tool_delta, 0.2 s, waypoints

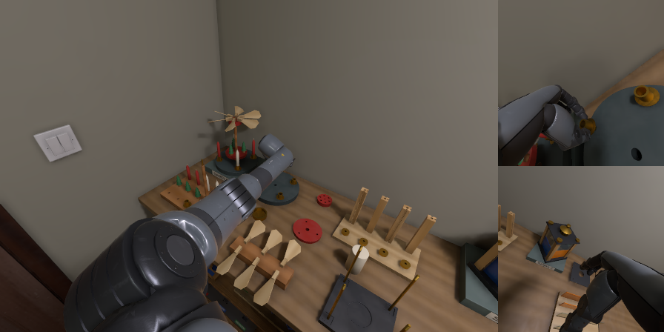R 554 322 0, 0 100 0, 81 0 59, 96, tips 17 -13 122, 29 106 123, 6 107 125, -18 107 121. L 99 592 807, -18 97 18, -42 9 -90, 5, tips 17 -31 124, 25 -61 124, 6 -44 65, -13 -42 58. Base. Head 54 36. Camera 1471, 0 59 81, 100 0 0

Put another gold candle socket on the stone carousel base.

R500500500t500500500 L500500503500500500495t501494499i500506498m500500500r500500500 B500500500 E500500
